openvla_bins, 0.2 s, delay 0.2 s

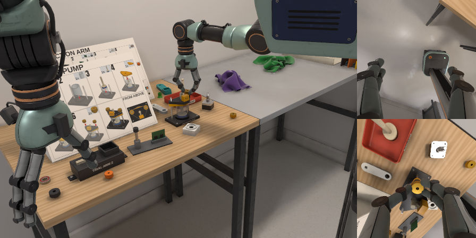R 34 -118 1290, 4 90 44, 93 12 -34, 17, tips 0 -17 145, 12 16 146, -12 17 146. L -190 108 524, 5 89 45, 45 -42 79, 126, tips 0 75 145, 12 -74 147, -12 -74 147. Base. Camera 586, -5 -89 -45

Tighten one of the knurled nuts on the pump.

128 127 127 126 74 101 46 128 127 128 128 131 128 128 130 128 128 128 128 128 128 128 255 128 128 128 128 128 128 128 128 128 128 128 128
